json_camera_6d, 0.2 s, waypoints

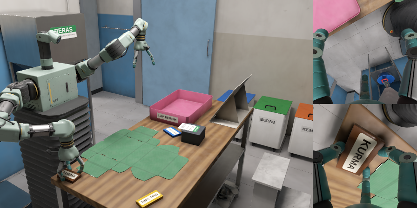R -409 329 1298, -1 92 38, 47 -33 82, 64, tips 0 -50 147, 28 20 145, -28 20 145. L -100 -268 1780, -1 93 38, -48 33 -81, 142, tips 0 82 147, 71 -41 147, -71 -41 147. Base. Camera 1664, 1 -93 -38
{"right": {"position": [-0.409, 0.329, 1.298], "rotation": [-0.880, -0.188, 0.436, 0.474, -0.331, 0.816], "gripper": 0.064, "thumb": [0.000, -0.050, 0.147], "index": [0.028, 0.020, 0.145], "middle": [-0.028, 0.020, 0.145]}, "left": {"position": [-0.100, -0.268, 1.780], "rotation": [0.875, 0.189, -0.446, -0.485, 0.329, -0.811], "gripper": 0.142, "thumb": [0.000, 0.082, 0.147], "index": [0.071, -0.041, 0.147], "middle": [-0.071, -0.041, 0.147]}, "base": [0.000, 0.000, 0.000]}

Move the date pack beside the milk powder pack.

{"right": {"position": [-0.410, 0.326, 1.298], "rotation": [-0.880, -0.188, 0.436, 0.474, -0.331, 0.816], "gripper": 0.049, "thumb": [0.000, -0.032, 0.144], "index": [0.024, 0.007, 0.143], "middle": [-0.026, 0.008, 0.143]}, "left": {"position": [-0.100, -0.268, 1.780], "rotation": [0.875, 0.188, -0.446, -0.485, 0.329, -0.811], "gripper": 0.142, "thumb": [0.000, 0.082, 0.147], "index": [0.071, -0.041, 0.147], "middle": [-0.071, -0.041, 0.147]}, "base": [0.000, 0.000, 0.000]}
